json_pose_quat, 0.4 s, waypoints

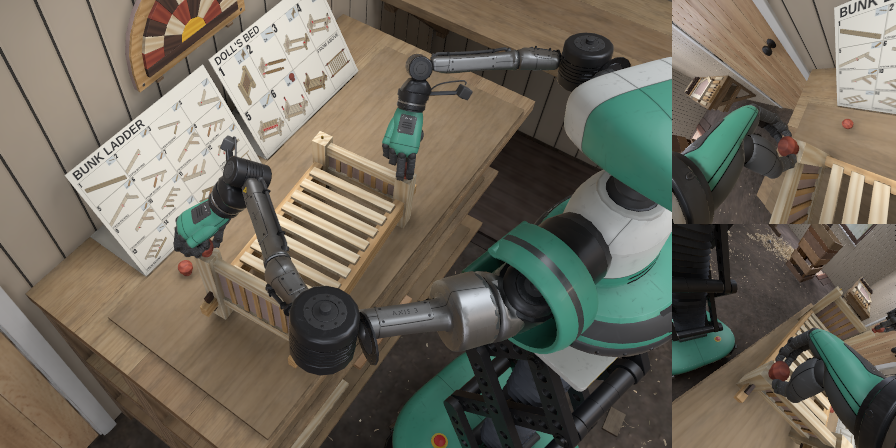R 443 9 213, 0 0 -100, -56 83 0, 25, tips 14 25 124, 25 64 125, 7 65 125, -9 40 59, -21 40 53. L 518 477 276, 0 0 -100, -43 -90 0, 24, tips 16 -26 124, 23 -65 125, 5 -64 125, -9 -40 59, -21 -40 54. Base. Camera -172 722 1320, 44 -37 -82, -64 -77 0
{"right": {"position": [0.443, 0.009, 0.213], "rotation": [0.000, -0.293, 0.956, -0.001], "gripper": 0.025, "thumb": [0.014, 0.025, 0.124], "index": [0.025, 0.064, 0.125], "middle": [0.007, 0.065, 0.125], "ring": [-0.009, 0.040, 0.059], "little": [-0.021, 0.040, 0.053]}, "left": {"position": [0.518, 0.477, 0.276], "rotation": [0.002, 0.976, -0.220, -0.001], "gripper": 0.024, "thumb": [0.016, -0.026, 0.124], "index": [0.023, -0.065, 0.125], "middle": [0.005, -0.064, 0.125], "ring": [-0.009, -0.040, 0.059], "little": [-0.021, -0.040, 0.054]}, "base": [0.000, 0.000, 0.000]}

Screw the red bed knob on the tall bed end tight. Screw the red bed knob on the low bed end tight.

{"right": {"position": [0.445, 0.011, 0.209], "rotation": [0.000, 0.100, 0.995, 0.003], "gripper": 0.010, "thumb": [0.020, 0.054, 0.114], "index": [0.022, 0.050, 0.120], "middle": [0.006, 0.051, 0.119], "ring": [-0.010, 0.042, 0.056], "little": [-0.021, 0.040, 0.052]}, "left": {"position": [0.519, 0.479, 0.273], "rotation": [0.001, 0.813, -0.582, 0.001], "gripper": 0.009, "thumb": [0.017, -0.053, 0.115], "index": [0.022, -0.052, 0.121], "middle": [0.006, -0.052, 0.120], "ring": [-0.010, -0.041, 0.057], "little": [-0.021, -0.042, 0.051]}}
